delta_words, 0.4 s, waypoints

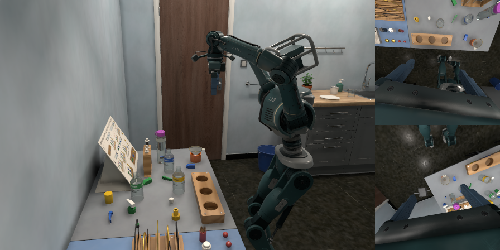R 165 272 1532, 0 100 0, -7 0 -100, 110. L 114 239 1156, 0 100 0, 7 0 100, 110. Base. Camera 753, 0 33 94, 100 -1 0

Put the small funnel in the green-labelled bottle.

R up 1 L up 1 B518510472
